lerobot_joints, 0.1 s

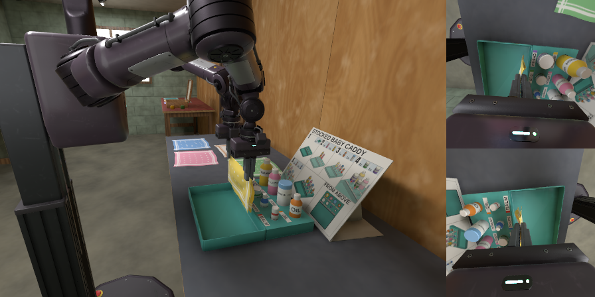R joints 117 50 -126 110 -71 11 67, 455 -251 193, 0 0 -100, -98 18 0, 2. L joints 105 -3 -113 76 -71 20 68, 492 -58 192, 0 0 -100, 98 -18 0, 2. Torso joints 762. Base. Camera 105 -782 493, 42 85 -32, 90 -44 1
{"right_j1.pos": 117.1, "right_j2.pos": 50.1, "right_j3.pos": -125.7, "right_j4.pos": 110.3, "right_j5.pos": -70.8, "right_j6.pos": 10.6, "right_j7.pos": 67.1, "right_grip.pos": 2, "left_j1.pos": 105.3, "left_j2.pos": -2.5, "left_j3.pos": -112.5, "left_j4.pos": 76.0, "left_j5.pos": -71.0, "left_j6.pos": 20.3, "left_j7.pos": 68.5, "left_grip.pos": 2, "t1.pos": 762.0, "forward.pos": 0.0, "left.pos": 0.0, "turn_left.pos": 0.0}

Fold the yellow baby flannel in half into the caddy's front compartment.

{"right_j1.pos": 117.4, "right_j2.pos": 51.3, "right_j3.pos": -126.1, "right_j4.pos": 110.1, "right_j5.pos": -71.2, "right_j6.pos": 10.5, "right_j7.pos": 65.8, "right_grip.pos": 3, "left_j1.pos": 105.0, "left_j2.pos": -3.9, "left_j3.pos": -112.4, "left_j4.pos": 74.5, "left_j5.pos": -71.2, "left_j6.pos": 20.6, "left_j7.pos": 68.4, "left_grip.pos": 0, "t1.pos": 762.1, "forward.pos": 0.0, "left.pos": 0.0, "turn_left.pos": 0.0}
